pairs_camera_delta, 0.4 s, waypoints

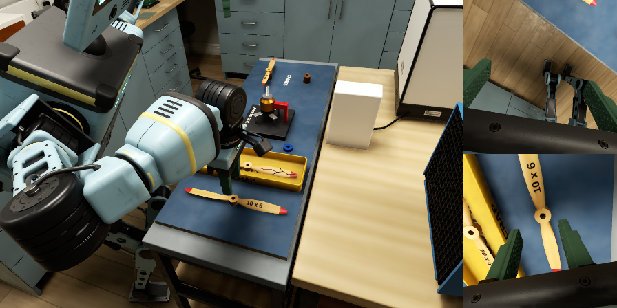R 0 60 679, 9 74 67, -34 65 -68, 44. L -14 -476 985, 9 74 67, 2 67 -74, 110. Base. Camera 577, -9 -74 -67

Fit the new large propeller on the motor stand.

R: position x=+4 y=+42 z=+32 rotation rx=-0.2 ry=-0.2 rz=+0.2 | L: position x=+0 y=+0 z=+0
